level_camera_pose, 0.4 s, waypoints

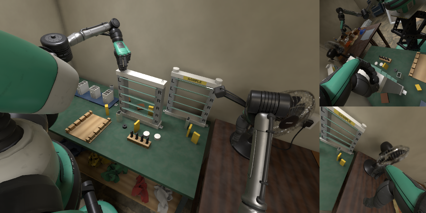R 301 361 338, 2 100 -1, 64 0 77, 66, tips 15 6 125, 23 87 126, 6 87 126, -10 40 66, -21 39 60. L -186 383 823, 1 100 1, -58 0 82, 22, tips 16 -28 124, 24 -65 125, 6 -66 125, -10 -43 56, -22 -42 51. Base. Camera 721, 6 62 78, 99 -10 0
R575590335502600499564500577066t500500500i500500500m500500500r500500500l500500500 L454596456501600501442500582022t500500500i500500500m500500500r500500500l500500500 B500500500

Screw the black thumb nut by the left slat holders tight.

R575590335503600498565500576065i501499500m501499500r500500499 L454596456501600500405501532028t501503500i500496500m500497500r500501501l501501500 B500501500
